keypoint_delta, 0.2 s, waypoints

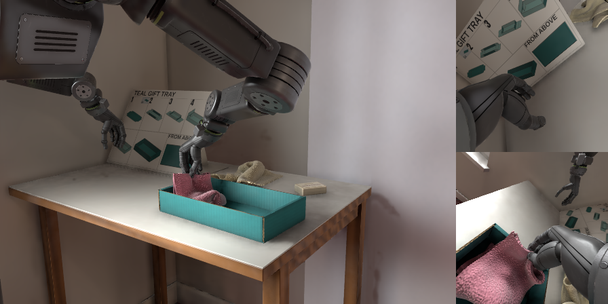R -95 266 1009, 0 100 -1, -78 1 63, 0, tips 13 42 100, 18 49 106, 3 48 105, -11 42 102, -23 43 92. L -360 230 1251, -5 100 -7, -53 -9 -84, 44, tips 13 -11 104, 17 -68 105, 3 -68 105, -11 -68 103, -24 -69 91. Base. Camera 1082, 0 20 98, 100 1 0

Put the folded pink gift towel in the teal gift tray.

R507480495499501500499501500t506531475i498472485m501487493r500500500l500500500 L500500500498499496503500504t500500500i500499500m500500500r500500500l500500500 B500500500
